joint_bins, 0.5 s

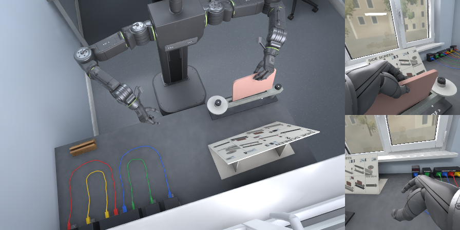R joints 98 81 -96 116 91 -35 63, 521 -248 202, 13 72 -68, 98 -18 0, 31, tips 13 9 104, 13 69 105, 5 37 62, -8 34 56, -18 33 50. L joints 93 88 -81 119 105 -39 28, 486 266 251, 15 -59 -79, -96 12 -27, 4, tips 12 -28 105, 18 -45 105, 4 -45 105, -10 -44 102, -24 -42 92. Torso joints 598. Base. Camera 914 -230 1135, -38 5 -92, 29 96 -6

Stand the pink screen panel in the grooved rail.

128 128 128 128 128 128 128 97 128 128 128 128 128 128 128 128 128 128 128 128 128 128 128 133 93 131 98 127 89 154 0 128 128 128 128 128 128 128 128 128 128 128 128 128 128 128 128 128 128 128
